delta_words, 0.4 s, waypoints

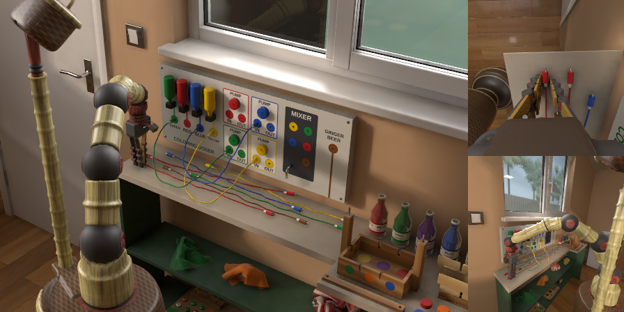R -354 1326 2266, 0 100 1, 56 0 83, 20. Base. Camera 1346, 0 50 87, 100 0 0

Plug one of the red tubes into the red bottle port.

R down 3 near 1 close 8 B500500500
